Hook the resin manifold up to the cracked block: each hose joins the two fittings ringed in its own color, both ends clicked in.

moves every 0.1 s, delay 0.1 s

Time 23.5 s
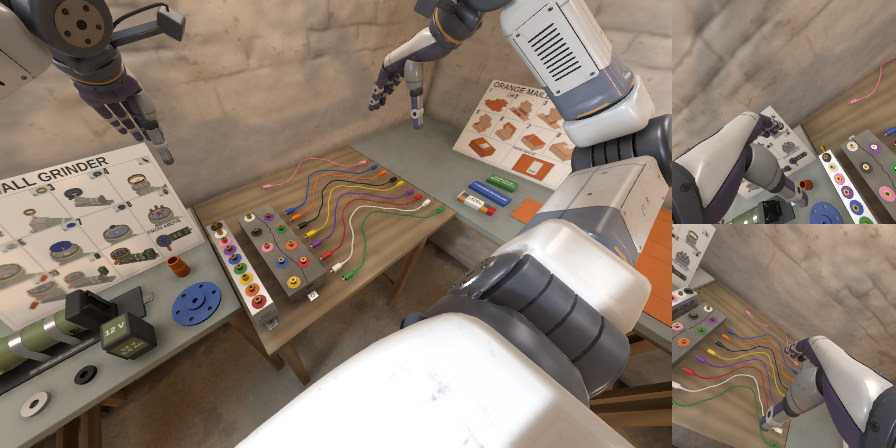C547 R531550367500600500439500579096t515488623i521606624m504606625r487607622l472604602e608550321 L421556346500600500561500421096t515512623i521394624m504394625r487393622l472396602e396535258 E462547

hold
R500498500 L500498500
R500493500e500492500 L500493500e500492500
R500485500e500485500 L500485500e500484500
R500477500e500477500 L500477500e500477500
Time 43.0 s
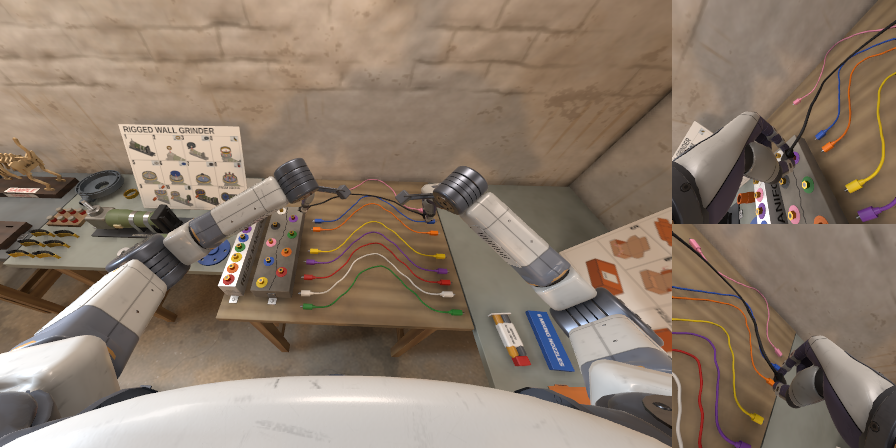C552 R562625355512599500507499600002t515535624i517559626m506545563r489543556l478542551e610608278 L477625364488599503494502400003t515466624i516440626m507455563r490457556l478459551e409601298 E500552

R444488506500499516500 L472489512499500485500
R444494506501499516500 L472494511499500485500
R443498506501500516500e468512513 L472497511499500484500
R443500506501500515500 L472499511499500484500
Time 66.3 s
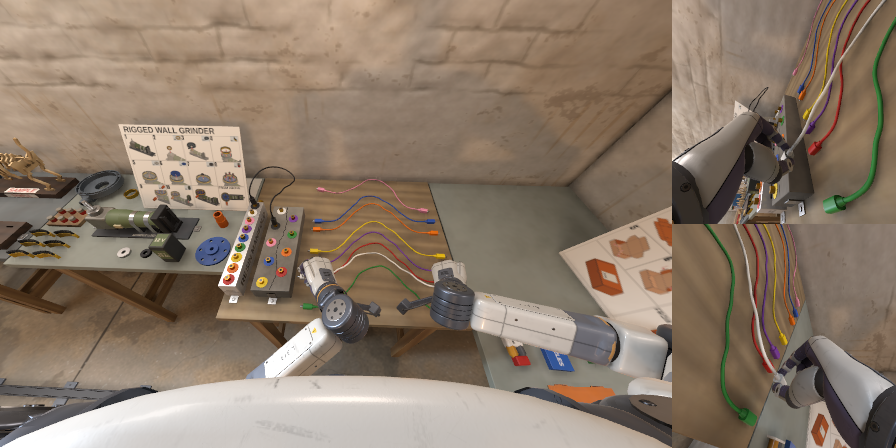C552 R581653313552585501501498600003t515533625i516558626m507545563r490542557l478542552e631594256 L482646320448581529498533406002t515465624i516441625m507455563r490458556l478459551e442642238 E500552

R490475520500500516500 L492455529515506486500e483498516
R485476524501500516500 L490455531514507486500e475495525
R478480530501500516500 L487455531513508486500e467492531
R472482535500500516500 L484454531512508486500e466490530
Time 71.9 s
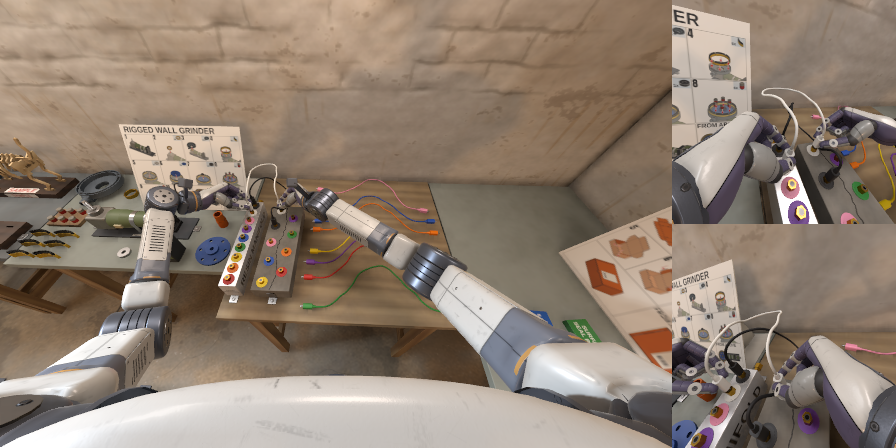C552 R454645384422562505504498600002t516534624i516558625m507545562r490543556l478542551e551610301 L428640377575566500496504400001t517464624i518440625m507455563r489457556l478459551e407622274 E500552

R501510500500495500500i506472487 L499508500500495500500i503527487
R501512501499492499500t502527489 L500509499500492500500
R502513502499491499500t502527488 L500511499499491501500
R501513502499493499500 L501511499499493500500
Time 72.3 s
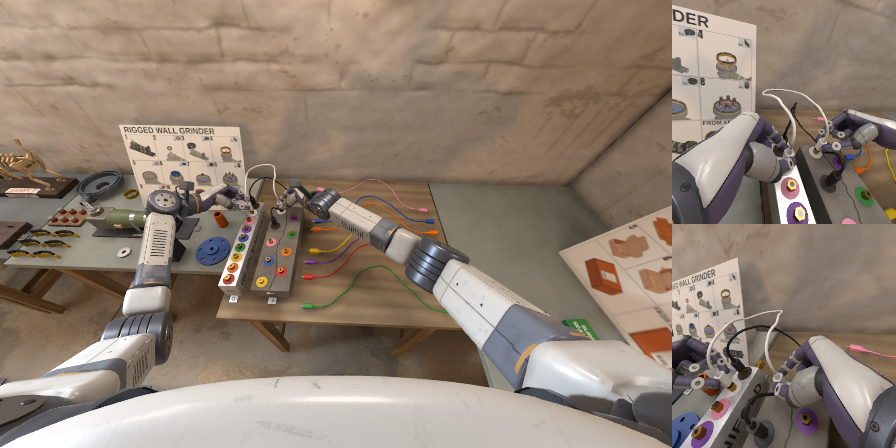C551 R454646384421562498495497600002t516534624i516558625m507545562r490543556l478542551e552606305 L427641378575566508505506400001t518464624i516441625m507455563r489457556l478459551e408625271 E500552

L500512499
R500512499498503498500e500504497 L500511501498504500500
R499512498498508498500e498515489 L500511501498509501500
R499511498499510498500e496519486 L501510501498510501500t499474489i505526488
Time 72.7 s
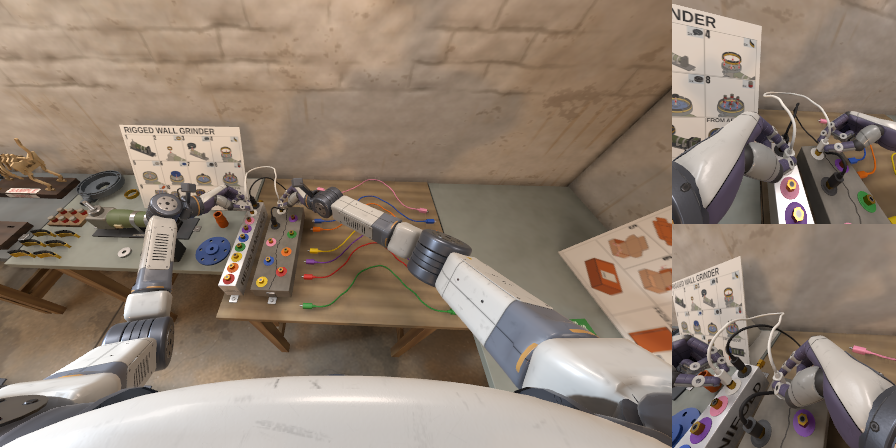C551 R454647385421561501499497600001t517535624i516559626m507545562r490543556l478542551e552606305 L427641378575566505501506400001t519464624i516441625m507455563r489457556l478459551e408624272 E500552

R500511498499508499500e495517487 L501510500498508501500
Re496510492
R500511500
hold
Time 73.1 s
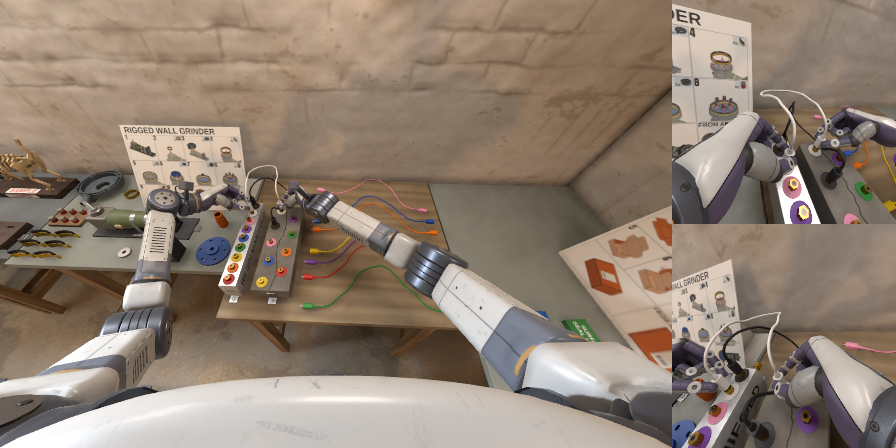C551 R454647384421561505504497600001t517535624i516559626m507545562r490543556l478542551e551610302 L427642378575566501497506400001t519464624i516441625m507455563r489457556l478459551e407623275 E500552

Lt498473489
hold
hold
Lt497474488
R500510500 L501508500
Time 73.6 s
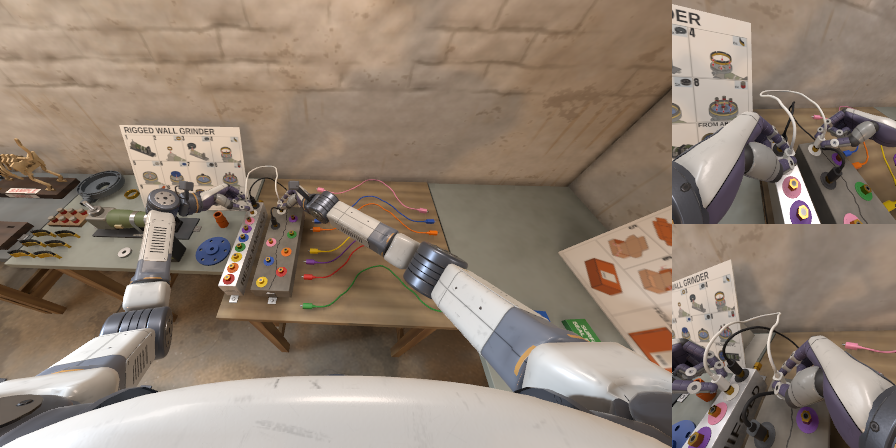C551 R454647385421561505504497600001t517535624i516559626m507545562r490543556l478542551e551610302 L427641378575566501497506400001t518464624i516441625m507455563r489457556l478459551e407623275 E500552

R500506500 L501506500
R500504500t501525490i505472487m500500501 L501504500t498484494i503517494
R500502500t500516495i503482493m499500503r500499502l501500502 L500503500t500497499i500503499
R500502500t499502499i501497498m500497506r500498506l501497504 L500502500499501500500t501501500i500498500
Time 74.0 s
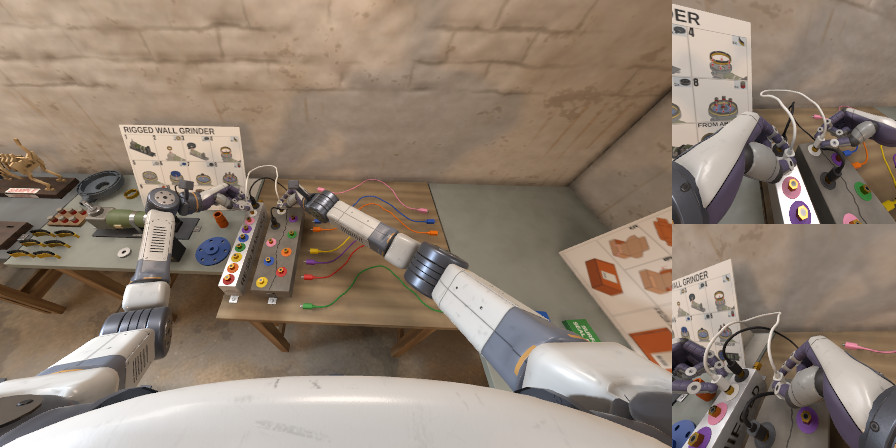C552 R455647384422562505504498600002t517535624i516559626m506545564r490542557l478542552e552610301 L427641377575566500496505400003t518466624i517440625m507455563r489457556l478459551e407622274 E500552

R499501500t498496500i499504499m500500507r500498509l501498506 Lt501503500i499497500
R499501500t498496500i499505499m500500505r500498507 L500500500
R500498500t498496501i499504500m500500503r500499505 L501497500
R500494500t499496501m500500502r500500502l500500502 L501493500
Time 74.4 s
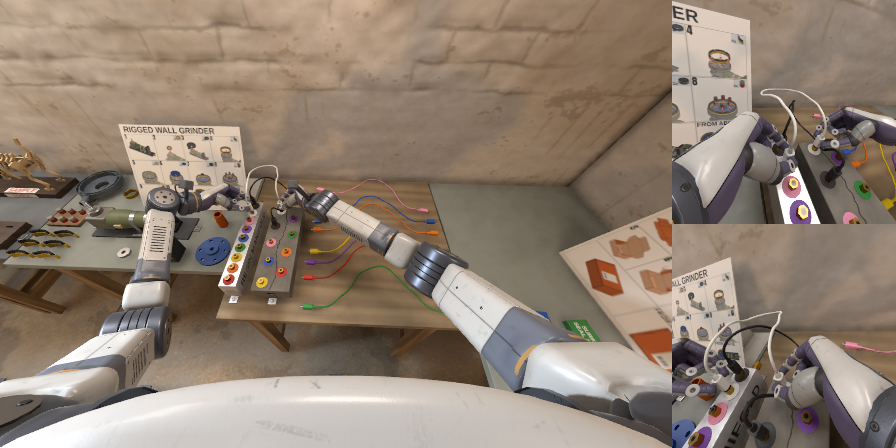C552 R455646383422562504504498600007t515531624i515564625m507544571r490540565l478540557e552610301 L428641377575566500496504400007t519468624i516437625m507455563r489457556l478459551e407622274 E500552

R500489500i500500501m500500502 L502491500
R499489500t499498500m499500502l500500502 L501490500
R499492500i500499500m499500502 L501493500
Rm500500502 L500496500t499501500i500501500m500500502r500501502l500500501
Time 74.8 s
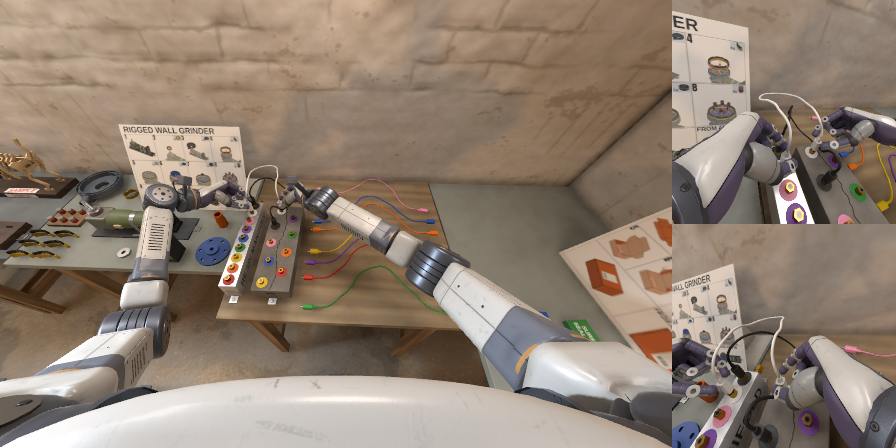C552 R454643384422562504504498600008t514530624i515563626m506544573r490540566l478540559e553609302 L428637377575566500496504400007t518468624i516437625m507455563r489457556l478459551e407622274 E500552

Rt500499500 Lt498501500m500501505r500500504
R500500500m500500501 Lt497501500i499500500m500503506r500501503l501502505
Rt501499500 Lm500501507r500501506l501501503
Ll501502506
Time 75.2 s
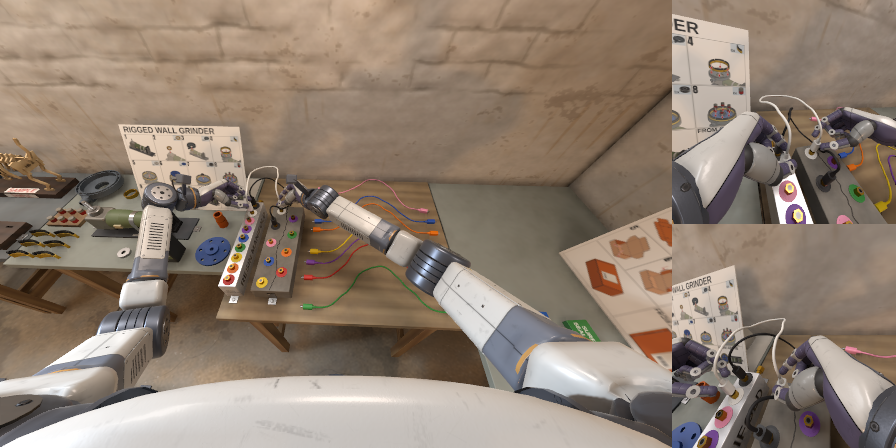C552 R454643384422562504504498600008t514530624i515563625m506544574r490540566l478540559e553609302 L428637377575566500496504400007t516469624i515437625m507457570r490459562l478460555e406622274 E500552

R500500499t501502500i500496500 Lm500499504r500500503
Rt501504500i501495500 L500501501r500500502l500501504
Ri501495500 L500501502m499500502r500500502
Rt500503500i501494500 Lm499500502
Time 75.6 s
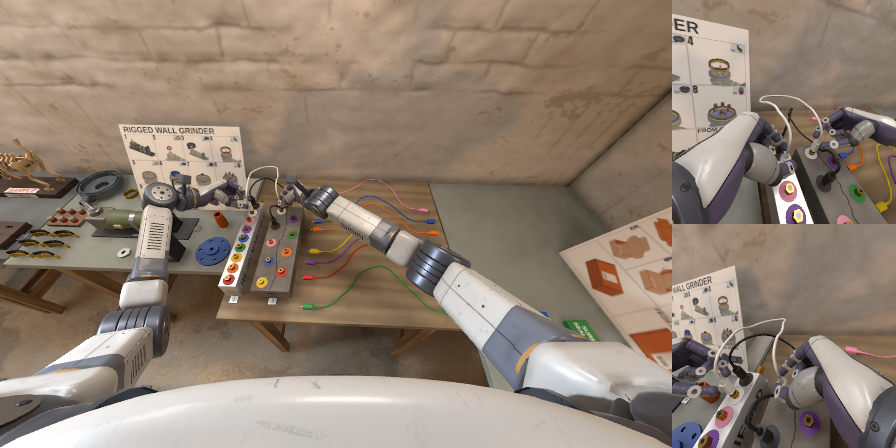C552 R454642384422562504504498600002t515534624i516559626m506544574r490540566l478540559e553609302 L428637377575566500496504400007t516469624i515437625m507457573r490459565l478461559e407622275 E500552

Rt500503501i500495500 L500500501
Ri500494500 Lt499497500i500503500r500501501
Rt500503500i500499499 Lt499496500i500505500
Rt500504499i501493498 Li501505500
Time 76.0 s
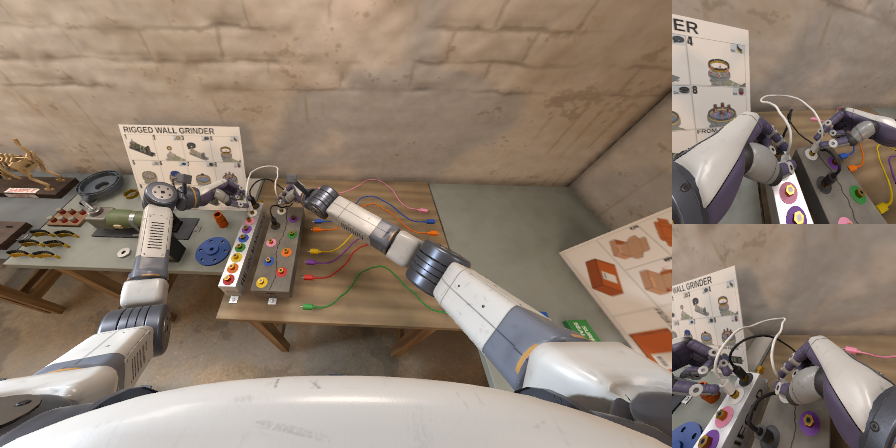C552 R454642384422562504504498600000t515536625i516555626m506544574r490540566l478540559e553609302 L428637377575566500496504400004t515467624i515439626m506457574r490460566l478461560e407621275 E500552

Rt501510497i502488496m500500497r500500498l501500498 Lt500496500i501505500
Rt501511497i502486496r500500497 Lt500496500i500505500
Rt501511496m500500497l501501497 Lt500496500i500505500
R500501500m500500497r500500497 Lt500499500i500501500
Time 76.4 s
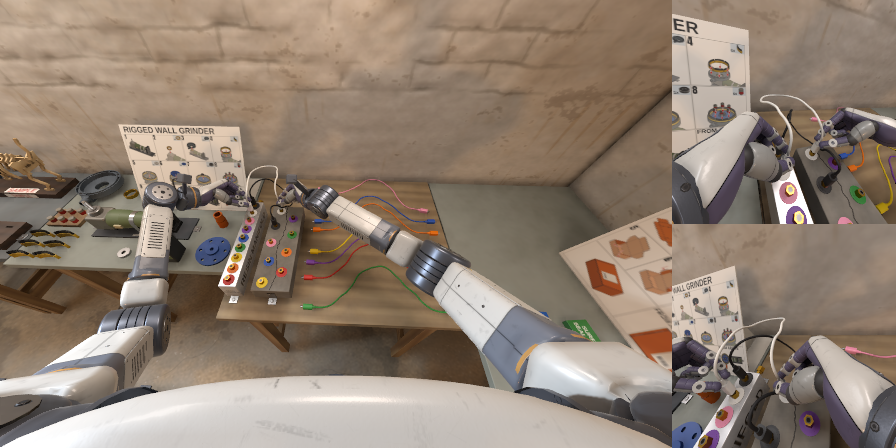C552 R454642384422562504504498600000t515536625i516554626m506544571r490540563l479540556e553609302 L428637378575566500496504400000t515464625i516444626m506457574r490460566l478461560e407621275 E500552

Rt501512496i502487495m500500497r500500497l501500498 Lt501496499i501505498r500500499l501500499
Rm500500497l500500498 Lt501490497i502511496m501500497r500500497l501500497
Rm500500497r500500497l500500498 Lt501488497i502513496
Lm500500497r500500497
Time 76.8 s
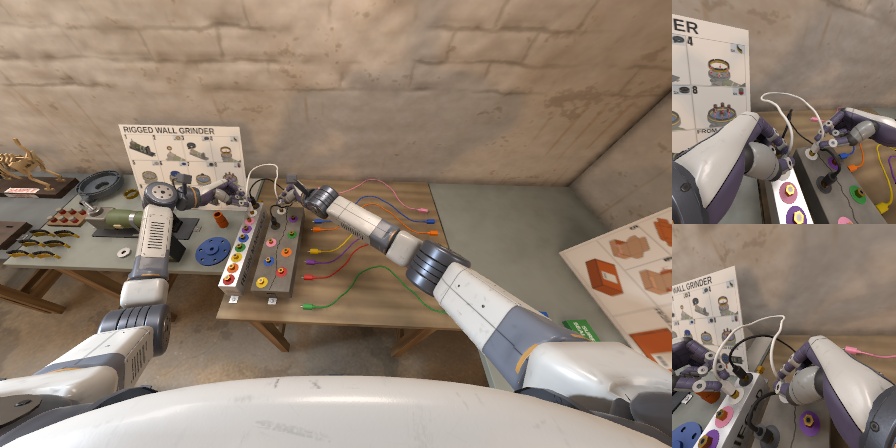C552 R454642384422562504504498600000t515536625i516553626m506544568r490540560l479540554e553609302 L428637377575566500496504400000t515463624i516445626m507457572r490460564l479461557e407621275 E500552

Rm500500497r500501497l500501498 Lm500500497r500500497l501499497
Lt501488496i502512496m500500497
R500502500m500500497r500501498l500501498 Lm500500497r500500497
R500503499 L500502500i502513496m500500497r500499497l500500498
